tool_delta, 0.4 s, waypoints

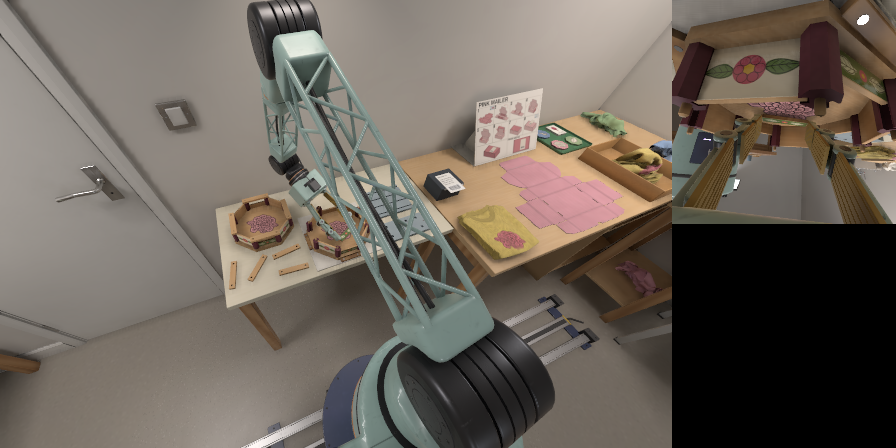R 26 754 590, 65 53 -54, 65 -4 76, 73. Camera 807, 0 78 63, 100 0 0

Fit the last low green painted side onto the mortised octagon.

R484501487503508550491
